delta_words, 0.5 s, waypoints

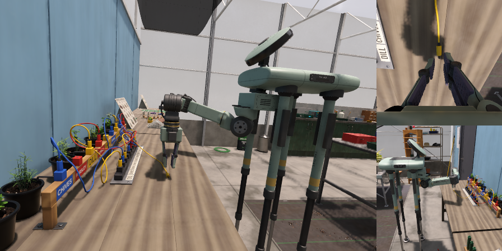R -56 285 763, 1 100 -3, 97 0 23, 19. Base. Camera 1174, 1 16 99, 100 -8 0

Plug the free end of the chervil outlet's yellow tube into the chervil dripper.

R left 7 down 44 away 25 tipaway 1 ccw 2 B500500500
